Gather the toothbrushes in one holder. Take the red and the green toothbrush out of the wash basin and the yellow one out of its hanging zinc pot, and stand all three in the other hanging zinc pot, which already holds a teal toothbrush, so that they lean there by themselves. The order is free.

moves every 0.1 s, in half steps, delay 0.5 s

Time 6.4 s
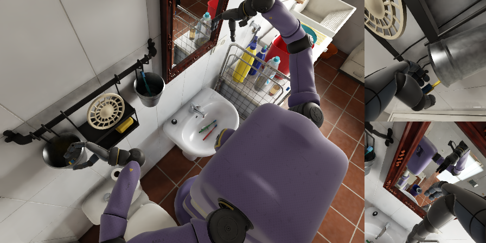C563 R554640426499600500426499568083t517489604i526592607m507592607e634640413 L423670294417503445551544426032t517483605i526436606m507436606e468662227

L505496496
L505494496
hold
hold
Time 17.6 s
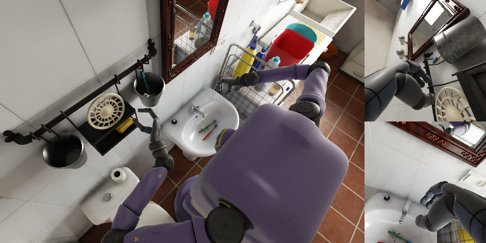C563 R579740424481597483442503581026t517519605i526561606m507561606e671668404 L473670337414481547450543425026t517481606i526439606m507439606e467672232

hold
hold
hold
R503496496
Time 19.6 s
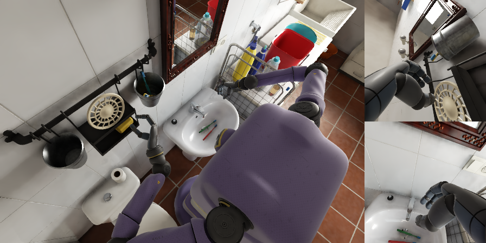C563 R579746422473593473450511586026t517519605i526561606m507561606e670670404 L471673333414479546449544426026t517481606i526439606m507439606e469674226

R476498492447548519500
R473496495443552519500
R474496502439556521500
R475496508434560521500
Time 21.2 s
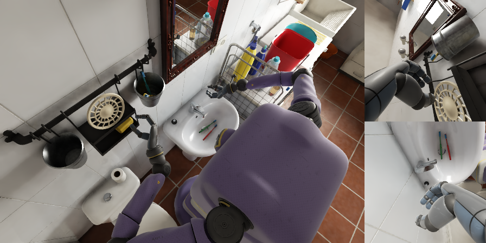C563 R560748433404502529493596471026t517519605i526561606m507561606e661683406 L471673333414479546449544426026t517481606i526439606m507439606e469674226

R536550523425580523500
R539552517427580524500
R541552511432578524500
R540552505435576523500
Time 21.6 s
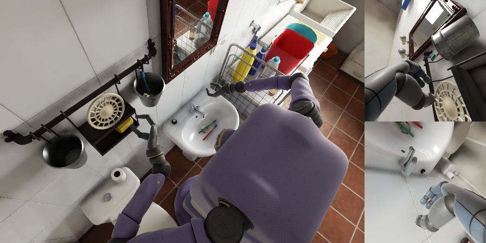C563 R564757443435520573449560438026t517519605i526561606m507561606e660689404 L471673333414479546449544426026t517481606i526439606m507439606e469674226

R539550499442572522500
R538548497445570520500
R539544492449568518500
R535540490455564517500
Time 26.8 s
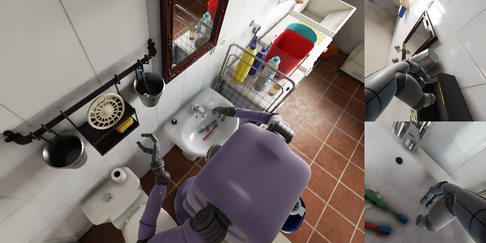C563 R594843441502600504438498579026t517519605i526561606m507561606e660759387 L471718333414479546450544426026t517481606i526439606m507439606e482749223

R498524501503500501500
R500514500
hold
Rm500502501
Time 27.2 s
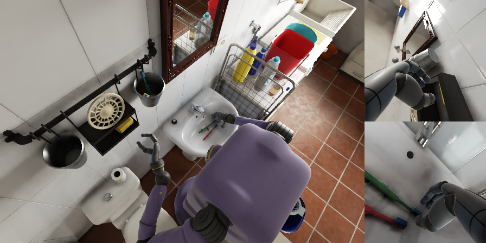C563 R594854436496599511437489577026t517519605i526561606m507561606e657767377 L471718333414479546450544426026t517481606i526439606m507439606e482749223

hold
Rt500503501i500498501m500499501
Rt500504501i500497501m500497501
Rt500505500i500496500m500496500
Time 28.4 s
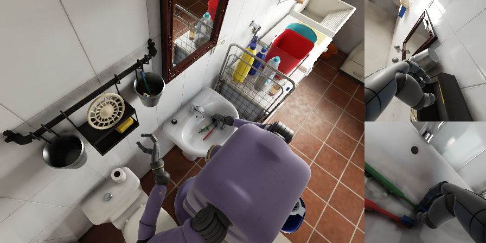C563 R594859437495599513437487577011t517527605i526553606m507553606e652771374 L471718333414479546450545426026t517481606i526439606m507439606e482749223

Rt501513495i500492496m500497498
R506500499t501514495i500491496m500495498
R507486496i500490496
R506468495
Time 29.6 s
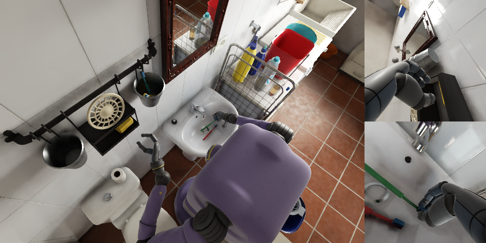C563 R595846435496599512437488577005t517529605i526550606m507550606e661766375 L471718333414479546450544426026t517481606i526439606m507439606e482749223

R509406496498500501500t501510497
R506416495t501509497
R505428497
R505442497
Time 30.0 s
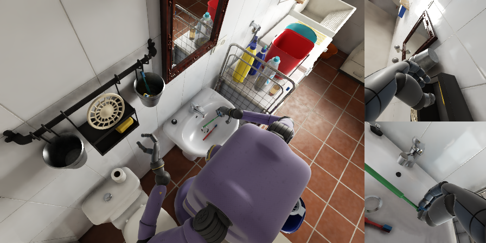C563 R596825434496599513437487577005t517529605i526550606m507550606e673755380 L471718333414479546450544426026t517481606i526439606m507439606e482749223

R505456497
R503466496
R503480496
hold
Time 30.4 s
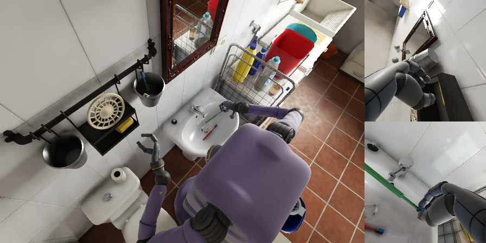C563 R598805433495599512437488577005t517529605i526550606m507550606e681740385 L471718333414479546450544426026t517481606i526439606m507439606e481749223

hold
hold
R490480498504496500500
R477458498510490502500
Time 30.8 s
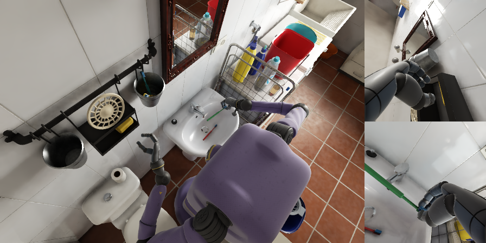C563 R598797433495599512437488577005t517529605i526550606m507550606e683732388 L471718333414479546450544426026t517481606i526439606m507439606e481749223

R465438497512486503500
R456426497517482503500e491464527
R449414496521478506500e487462528
R445406496521476507500
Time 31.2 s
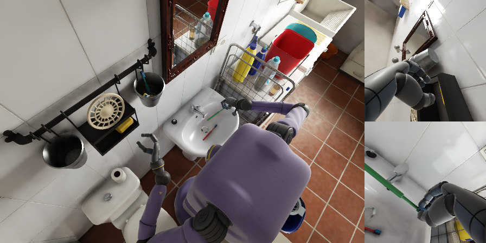C563 R598796433495599512437488577005t517529605i526550606m507550606e683731388 L471718333414479546450544426026t517481606i526439606m507439606e481749223

R445404496521476506500
R445404498521476506500e482464527
R447406497521476506500e481482520
R446408495521478507500e478510515
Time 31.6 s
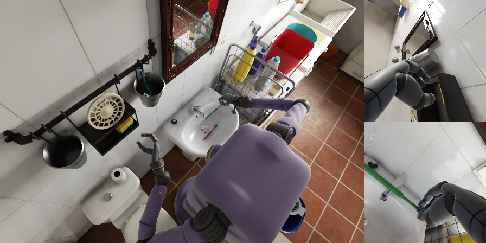C563 R589783433491597522429478567005t517529605i526550606m507550606e682726392 L471718333414479546450544426026t517481606i526439606m507439606e481749223

R446408493523478507500e470538512
R446406493523476507500e467542514
R445402491523476507500
R446402489525478506500t501510497
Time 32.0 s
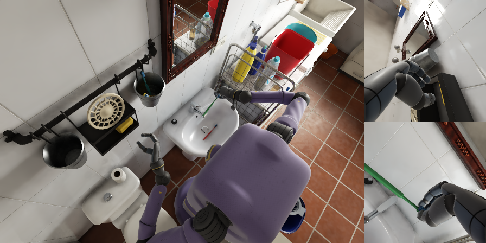C563 R577762433482592535419466549005t517529605i526550606m507550606e678718398 L471718333414479546450544426026t517481606i526439606m507439606e481749223

R447400488526478507500t500509497i500494498
R448400485526478507500t501510497
R450402484528478507500t501512496i500492497m500496499
R451402482528480507500t501513495i500491496m500495498
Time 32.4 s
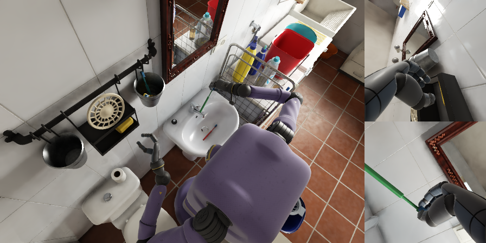C563 R565742432471584546415456528005t517529605i526550606m507550606e673723401 L471718333414479546450544426026t517481606i526439606m507439606e481749223

R453400481528480507500
R454400478529482506500t501513495
R455402475530482507500
R456402474530482507500
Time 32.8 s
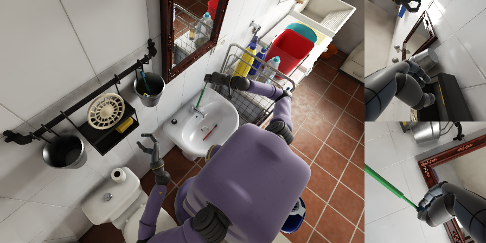C563 R553721430460573555414449505005t517529605i526550606m507550606e662727407 L471718333414479546450544426026t517481606i526439606m507439606e481749223

R458402474530482507500
R459402471530484507500
R460402468533484508500
R462402467533484508500
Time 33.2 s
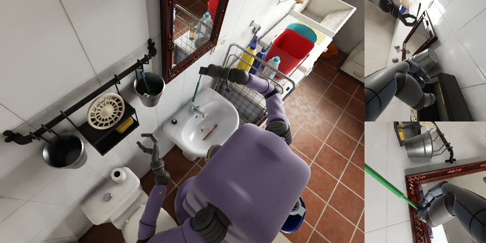C563 R542700426449559563417448481004t517530605i526549606m507549606e647726412 L471718333414479546450544426026t517481606i526439606m507439606e481749223

R464404467533484508500
R462404467533486508500
R462404467531486509500
R461404466531484509500
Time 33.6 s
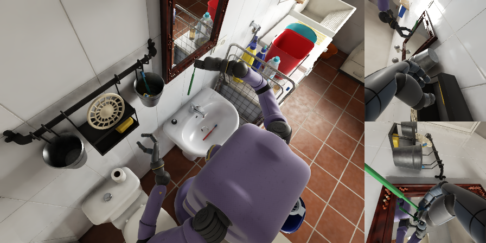C563 R532679421438541567423451459004t517530605i526549606m507549606e632720416 L471718333414479546450544426026t517481606i526439606m507439606e481749223

R460408464532486507500
R459410458530486507500
R454422447526488507500
R451438435521490506500
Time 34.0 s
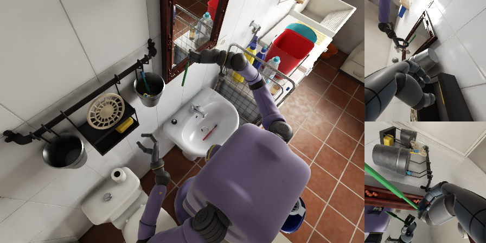C563 R523657414429520567432459440004t517530605i526549606m507549606e619710417 L471718333414479546450544426026t517481606i526439606m507439606e481749223

R452460428515494504500t501511496i500492496m500496498
R455476426510496502500t501508497i500494497m500497498
R461488434505498502500
R470496443m500497499
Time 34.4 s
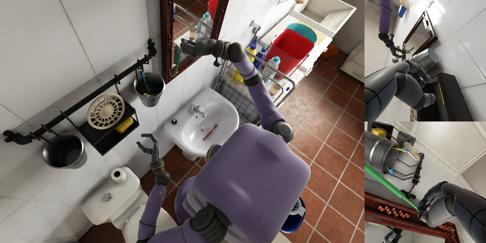C563 R513637406421502561441471425004t517530605i526549606m507549606e607698414 L471718333414479546450544426026t517481606i526439606m507439606e481749223

R480500459
R488498470
R495498485
hold
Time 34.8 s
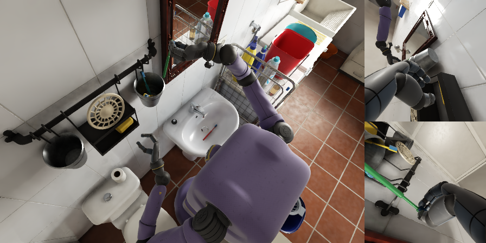C563 R502630391418494558445478420005t517529605i526549606m507549606e595689408 L471718332414479546450545426026t517481606i526439606m507439606e481749223

hold
hold
hold
hold
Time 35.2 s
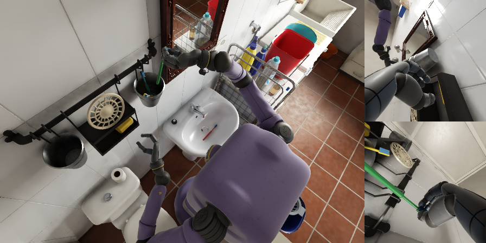C563 R497630383418493558445478419005t517529605i526549606m507549606e588688404 L471718332414479546450545426026t517481606i526439606m507439606e481749223

R506498499
R507498501
hold
hold
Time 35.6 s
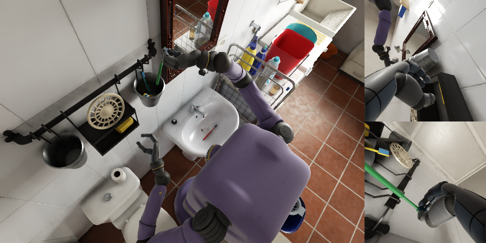C563 R497630382419493558445478419005t517529605i526549606m507549606e588688404 L471718332414479546450545426026t517481606i526439606m507439606e481749223

hold
R499518503499500498500
R495540507496498497500
R491552509496498495500
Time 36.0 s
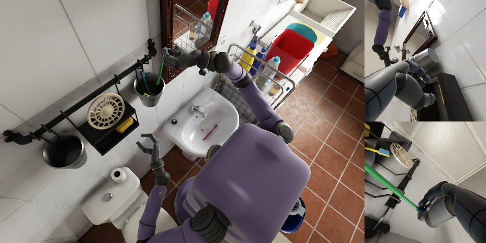C563 R497630383419493558445478420005t517529605i526549606m507549606e588688404 L471718332414479546450545426026t517481606i526439606m507439606e481749223

R489556510496498495500
R489560510496498495500
R490560512496500495500
R488560512496500495500
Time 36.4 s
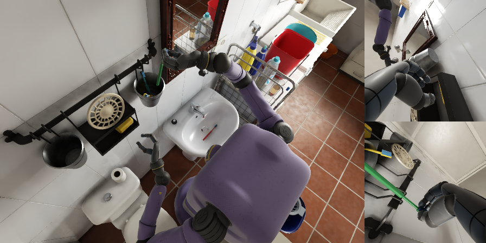C563 R496633383418495558445478420005t517529605i526549606m507549606e588689404 L471718332414479546450545426026t517481606i526439606m507439606e481749223

R489560510496498495500
R489558510496498495500
R491552509496498495500
R493540508
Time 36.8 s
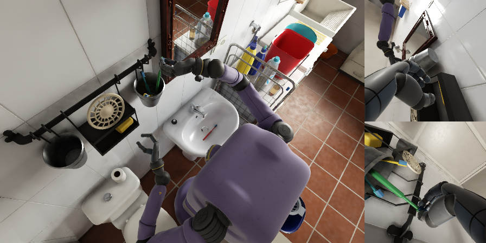C563 R493646386418499557445477420005t517529605i526549606m507549606e589697406 L471718333414479546450545426026t517481606i526439606m507439606e481749223

R495528504497500499500
R500514500
hold
hold
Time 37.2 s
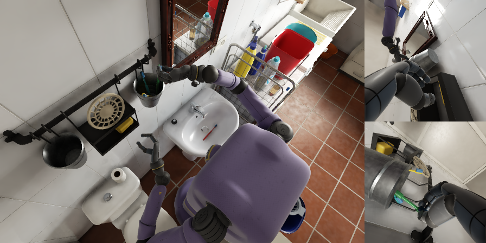C563 R490660388417504556445477420005t517529605i526549606m507549606e590706408 L471718333414479546450545426026t517481606i526439606m507439606e481749223

hold
hold
Rt501509498
Rt500504499i500497499m500499500
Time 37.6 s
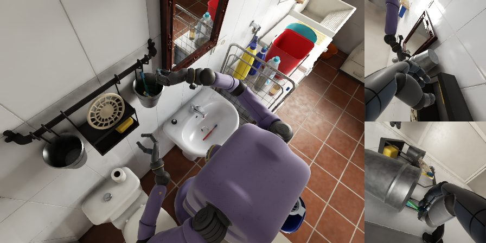C563 R489665389417506555445476420005t517529605i526549606m507549606e591710408 L471718333414479546450545426026t517481606i526439606m507439606e481749223

Rt500499500i500501500m500501500
Rt500498500i500502500m500502500
Rt500496500i500504500m500504500
Rt500491500i500510500m500510500
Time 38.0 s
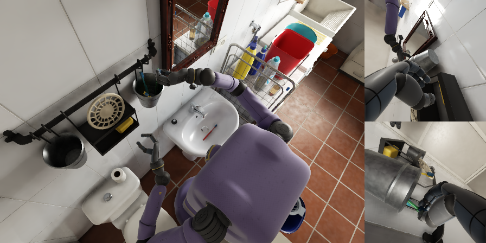C563 R489665389417506555445476420005t517529605i526549606m507549606e591710408 L471718332414479546450544426026t517481606i526439606m507439606e481749223

Rt500493500
hold
hold
hold
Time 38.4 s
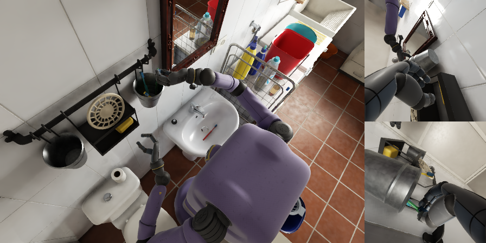C563 R489665389417506555445476420009t517527605i526551606m507551606e591710408 L471718332414479546450545426026t517481606i526439606m507439606e481749223

hold
R511496490
R524494477
R540494463499500498500
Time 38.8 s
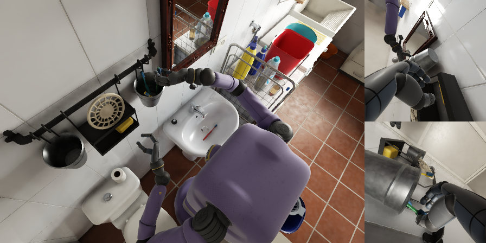C563 R489665389417506555445476420025t517520605i526560606m507560606e591710408 L471718332414479546450545426026t517481606i526439606m507439606e481749223

R552494450
R559512465493502495500
R562542494482506491500
R561564521476508487500
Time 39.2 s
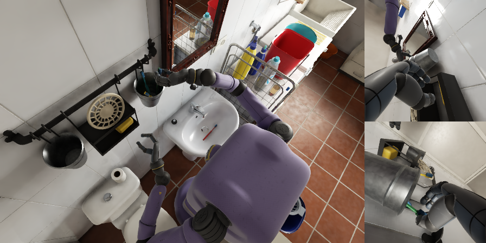C563 R490665388417506555445476420025t517520605i526561606m507561606e591710408 L471718333414479546450545426026t517481606i526439606m507439606e481749223

R558574536473508486500
R552578543472508485500
R551578544472510485500
R550578543472510485500
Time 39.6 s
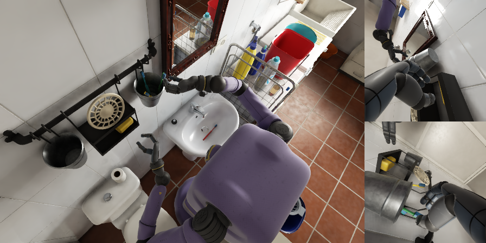C563 R501667380418511556443474422025t517520605i526561606m507561606e593711409 L471718332414479546450545426026t517481606i526439606m507439606e481749223

R550578543472510485500
R551580542472510485500
R553580541472510485500
R552578539473512486500
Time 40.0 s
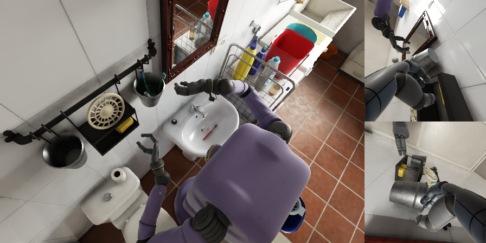C563 R513685389424530557436466432025t517520605i526561606m507561606e606721412 L471718333414479546450544426026t517481606i526439606m507439606e481749223

R552578539473512486500
R553580536473514486500
R555580535475516485500
R556582533476516487500
